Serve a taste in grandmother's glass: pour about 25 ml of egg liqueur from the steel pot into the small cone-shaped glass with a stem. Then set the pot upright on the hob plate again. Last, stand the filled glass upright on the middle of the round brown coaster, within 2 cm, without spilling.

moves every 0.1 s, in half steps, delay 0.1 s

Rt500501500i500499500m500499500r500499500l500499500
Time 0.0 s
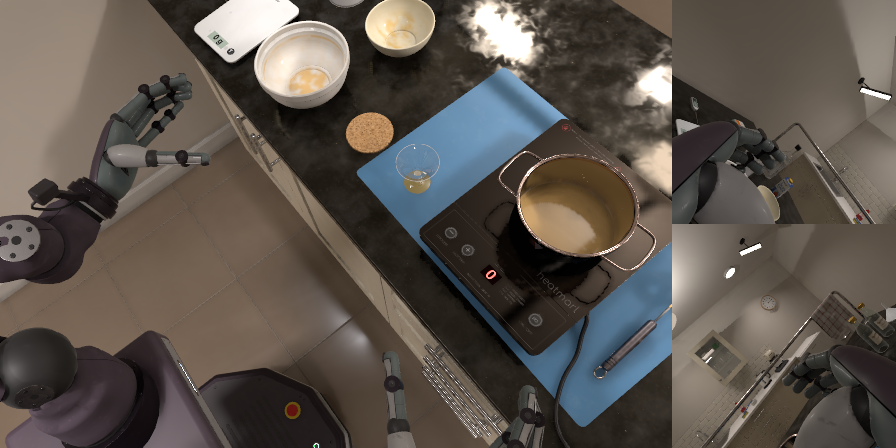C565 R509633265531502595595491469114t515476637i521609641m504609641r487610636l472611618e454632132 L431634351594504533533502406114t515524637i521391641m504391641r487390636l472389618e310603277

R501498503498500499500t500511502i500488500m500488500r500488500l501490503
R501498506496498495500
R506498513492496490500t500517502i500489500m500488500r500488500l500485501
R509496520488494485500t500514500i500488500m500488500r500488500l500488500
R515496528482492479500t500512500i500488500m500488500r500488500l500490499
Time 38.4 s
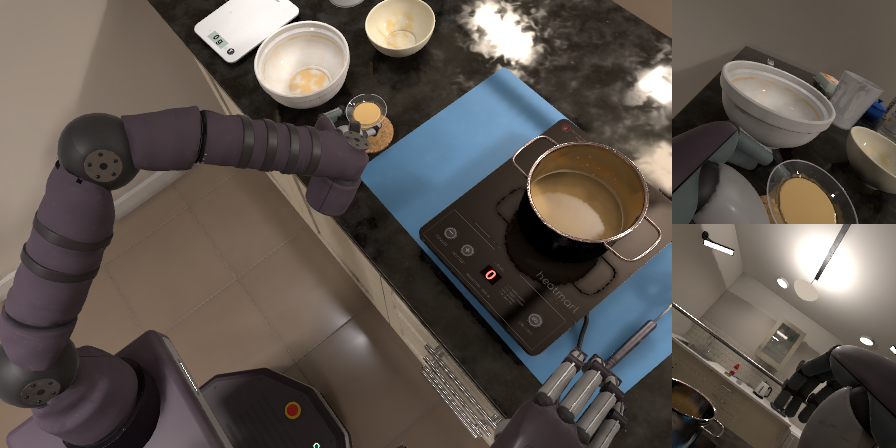C565 R539653266555564553546423545050t515509640i521574640m504574640r488575636l473577621e426589195 L483714402557553563576494436023t515492640i523454641m506454640r491466564l478467557e405627336

Lt500501500i500499500m500499500
L497498498t500501500i500499500m500499500
L493498493t500501500i500499500m500499500
L488496485t500502500i500499500m500499500
L480492476i500499500m500499500
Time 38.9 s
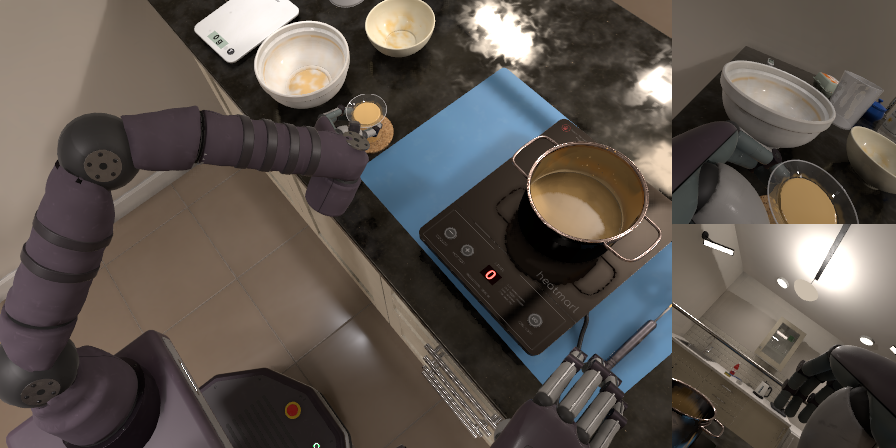C565 R539653266555564553546423545050t515509640i521574640m504574640r488575636l473577621e426589195 L483714402557553563576494436026t515493639i523452641m506452640r491466564l478467557e405627336

L473488467t500502500i500499500m500499500
L466486460t500503500i500499500m500499500
L460480454i500499500m500499500
L457474448t500503500i500499500m500499500
L451464442t500503500i500499500m500499500
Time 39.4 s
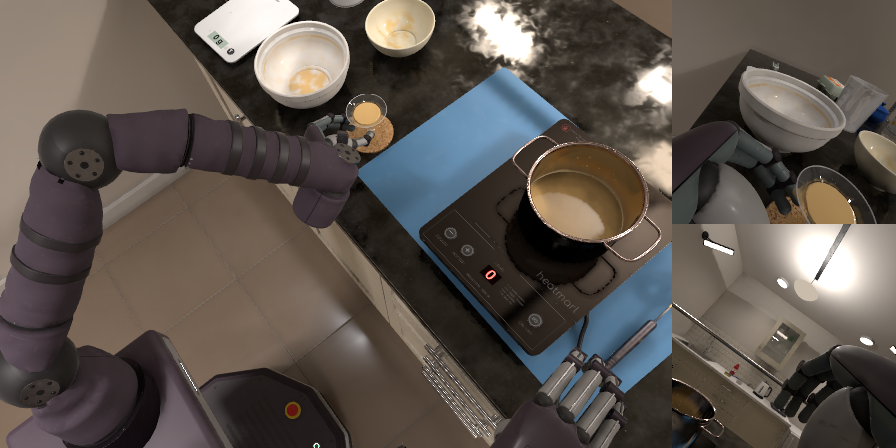C565 R539653266555564553546423545050t515509640i521574640m504574640r488575636l473577621e426589195 L478712396557553563576494436032t515497639i523451641m506451640r491466564l478467557e401622334

L447454437t499503500i500499500m500499500
L444440435t499503500i500499500m500499500
L444428435t499503500i500499500m500499500
L446420438t499503500i500499500m500499500
L453420443t499503500i500499500m500499500
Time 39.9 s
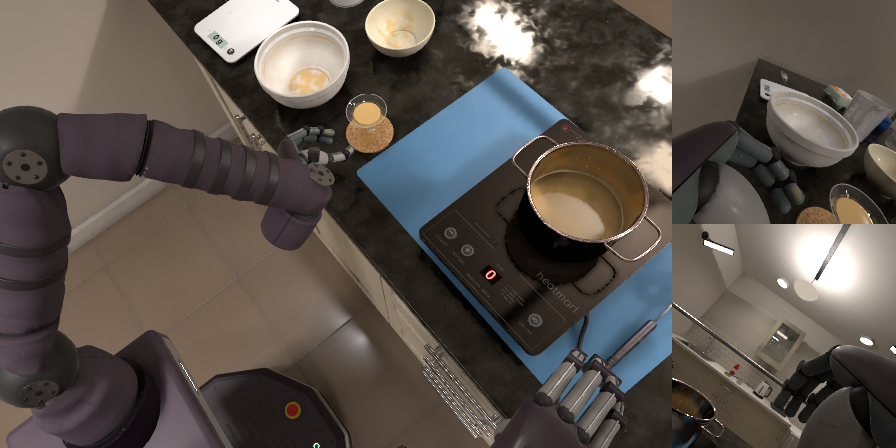C565 R539653266555564553546423545050t515509640i521574640m504574640r488575636l473577621e426589195 L467702383557553563576494436038t514502639i523449641m506449640r491466564l478467557e392611329

L460430454t499503500i500499500m500499500
L470446465i500499500m500499500
L480466478t500502500i500499500m500499500
Li500499500m500499500
L496492495t500501500i500499500m500499500
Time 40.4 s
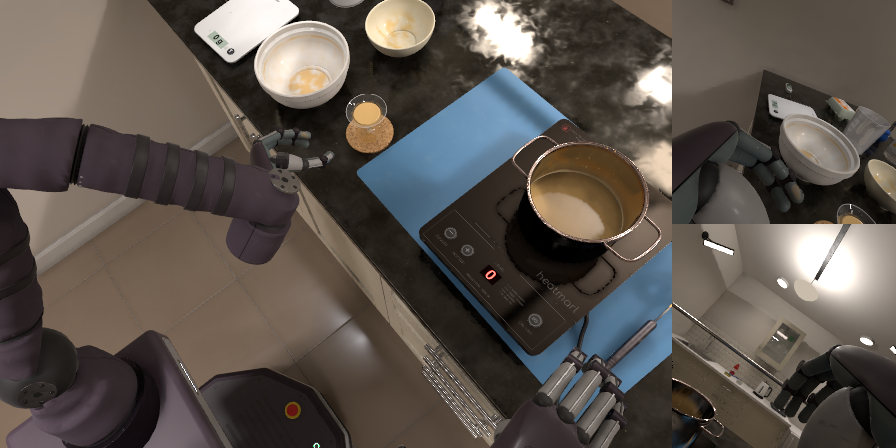C565 R539653266555564553546423545050t515509640i521574640m504574640r488575636l473577621e427589195 L459689374557553562576494436043t513506639i523448641m506448640r491466564l478467557e381602322

Li500499500m500499500
L498498499i500499500m500499500
Li500499500m500499500
Li500499500m500499500
Li500499500m500499500
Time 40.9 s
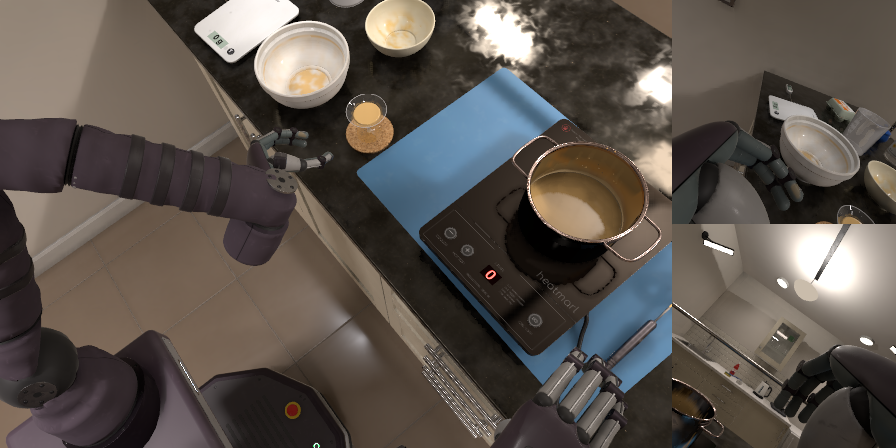C565 R539653266555564553546423545050t515509640i521574640m504574640r488575636l473577621e427589195 L459688374557553563576494436046t513507639i523447641m506446640r491466564l478467557e380602321

Li500499500m500499500
Li500499500m500499500
Li500499500m500499500
Li500499500m500499500
Li500499500m499499500
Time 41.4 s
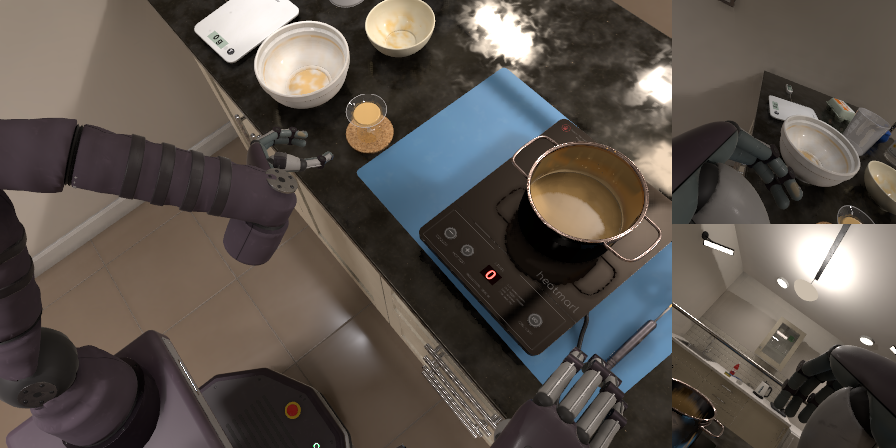C565 R539653266555564553546423545050t515509640i521574640m504574640r488575636l473577621e427589195 L459689374557553563576494436047t513507639i523445641m506445640r491466564l478467557e380602321

Li500499500m499499500
Li500499500m499499500
Li500499500m499499500
Li500499500m499499500
Li500499500m499499500
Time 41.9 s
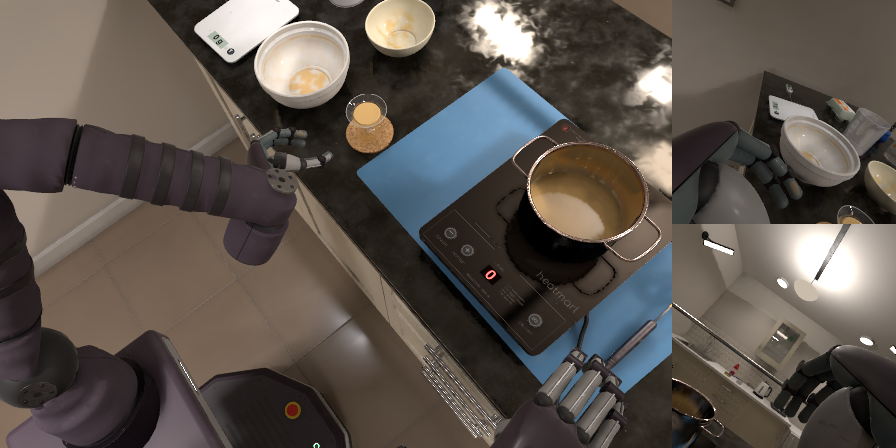C565 R539653266555564553546423545050t515509640i521574640m504574640r488575636l473577621e427589195 L459689374557553563576494436049t513507639i523444641m505443640r491466564l478467557e380602321

Li500499500m500499500
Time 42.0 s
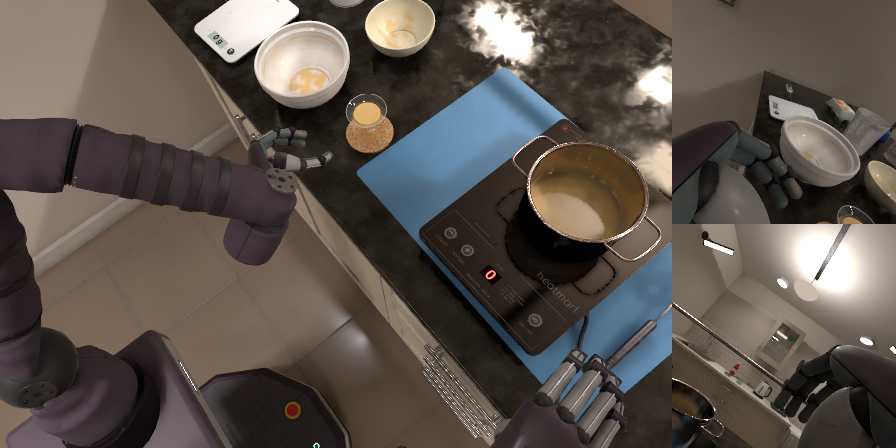C565 R539653266555564553546423545050t515509640i521574640m504574640r488575636l473577621e427589195 L459689374557553563576494436049t513507639i523443641m504443640r491466564l478467557e380602321

Li500499500m500499500
Li500499500m500499500
Li500499500m500499500
Li500499500m500499500
Li500499500m500499500
Li500499500m500499500
Li500499500m500498500
Li500499500
Li500499500m500498500
Li500499500m500498500
Li499499500m500498500
Li499499500m500498500
Li499499500m500498500
Li499499500
Li499499500
Li499499500
done
